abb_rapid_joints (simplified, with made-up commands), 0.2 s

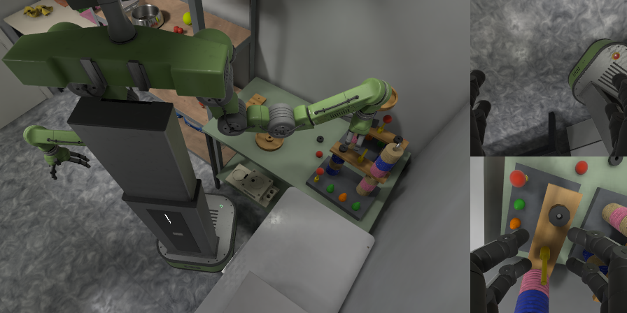R joints 82 16 52 53 103 165 39, 144 -702 1042, -1 -4 -100, 96 -29 0, 39, tips 19 -27 147, 18 27 147, -18 27 147, -18 -28 147. L joints 102 -18 29 95 130 135 148, 11 507 843, 0 0 -100, 51 -86 0, 126, tips 18 74 147, 18 -74 147, -18 -74 147, -18 74 147. Torso joints 775. Base. Camera -546 -357 1942, 53 9 -84, 12 -99 -3
T_ROB_R: MoveAbsJ [82.2,15.9,51.9,53.1,103.5,165.0,39.0], v10, fine, tool0;
T_ROB_R: g_MoveTo 38.7;
T_ROB_R: Set_thumb [18.5,-27.3,146.9];
T_ROB_R: Set_index [18.4,27.4,147.0];
T_ROB_R: Set_middle [-18.4,27.1,146.6];
T_ROB_R: Set_ring [-18.4,-27.6,146.9];
T_ROB_L: MoveAbsJ [102.5,-18.0,29.0,95.1,129.6,134.9,148.0], v10, fine, tool0;
T_ROB_L: g_MoveTo 126.1;
T_ROB_L: Set_thumb [18.4,74.0,146.6];
T_ROB_L: Set_index [18.4,-74.1,146.5];
T_ROB_L: Set_middle [-18.4,-74.1,146.5];
T_ROB_L: Set_ring [-18.4,74.1,146.5];
Set_torso [775.0];
Set_base [0.0,0.0,0.0];

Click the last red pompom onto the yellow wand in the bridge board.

T_ROB_R: MoveAbsJ [75.9,3.1,49.8,72.7,102.8,160.9,46.8], v400, fine, tool0;
T_ROB_R: g_MoveTo 38.9;
T_ROB_R: Set_thumb [18.5,-27.9,146.9];
T_ROB_R: Set_index [18.4,27.6,147.0];
T_ROB_R: Set_ring [-18.4,-27.7,146.8];
T_ROB_L: MoveAbsJ [102.5,-18.1,29.1,95.2,129.6,135.0,147.9], v10, fine, tool0;
Set_base [0.0,0.1,0.0];
